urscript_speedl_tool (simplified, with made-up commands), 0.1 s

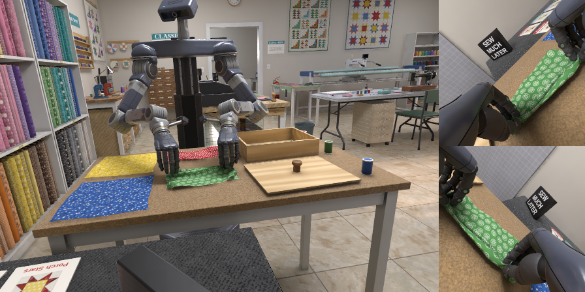R -176 328 859, 8 98 -19, 40 -21 -89, 0, tips 15 39 125, 21 52 126, 4 51 127, -12 47 122, -28 49 109. L 1 327 886, -2 98 -20, 9 21 97, 0, tips 15 -40 124, 22 -54 126, 4 -56 125, -12 -48 121, -27 -50 109. Base. Camera 360, -1 28 96, 100 5 0

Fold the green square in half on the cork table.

right: speedl(in_tool([0.010, -0.040, 0.017, 0.00, 0.00, 0.00]), a=5)
right: rq_move(255)
right: set_thumb([0.000, 0.000, 0.000])
right: set_index([0.000, 0.000, 0.000])
right: set_middle([0.000, 0.000, 0.000])
right: set_ring([0.000, 0.000, 0.000])
right: set_little([0.000, 0.000, 0.000])
left: speedl(in_tool([0.009, 0.038, 0.022, 0.00, 0.00, 0.00]), a=5)
left: rq_move(255)
left: set_thumb([0.000, 0.000, 0.000])
left: set_index([0.000, 0.000, 0.000])
left: set_middle([0.000, 0.000, 0.000])
left: set_ring([0.000, 0.000, 0.000])
left: set_little([0.000, 0.000, 0.000])
set_base([0.000, 0.000, 0.00])
